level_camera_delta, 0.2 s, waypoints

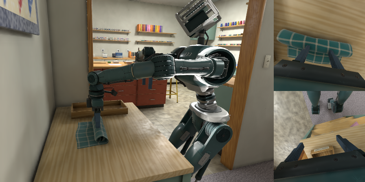R 73 239 1105, 1 100 0, 28 0 -96, 110. L -172 350 760, 0 100 0, 29 0 -96, 64. Base. Camera 1245, 1 25 97, 100 -4 0

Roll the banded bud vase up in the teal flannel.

R500500499500500500500 L534484510499500500501 B500500500
